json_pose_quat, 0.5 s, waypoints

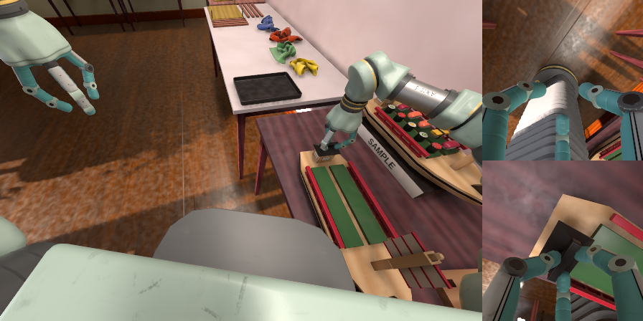R 533 -234 139, 0 -3 -100, -96 -28 1, 23, tips 0 -10 146, 20 13 147, -20 13 146. L 368 392 358, 0 0 -100, 100 -6 0, 46, tips 0 31 146, 27 -16 147, -26 -16 147. Base. Camera 98 11 586, 58 8 -81, 14 -99 0
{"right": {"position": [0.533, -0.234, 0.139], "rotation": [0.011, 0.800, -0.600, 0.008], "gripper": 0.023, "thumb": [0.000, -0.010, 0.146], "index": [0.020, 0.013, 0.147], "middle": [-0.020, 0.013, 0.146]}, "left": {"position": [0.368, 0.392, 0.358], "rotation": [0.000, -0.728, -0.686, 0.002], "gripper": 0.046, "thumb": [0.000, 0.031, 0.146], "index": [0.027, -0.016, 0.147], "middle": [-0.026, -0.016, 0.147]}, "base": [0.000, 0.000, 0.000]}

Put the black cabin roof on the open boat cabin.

{"right": {"position": [0.533, -0.234, 0.134], "rotation": [0.009, 0.800, -0.600, 0.004], "gripper": 0.008, "thumb": [0.000, 0.001, 0.140], "index": [0.020, 0.011, 0.147], "middle": [-0.016, 0.003, 0.143]}, "left": {"thumb": [0.000, 0.031, 0.147], "middle": [-0.027, -0.016, 0.147]}}
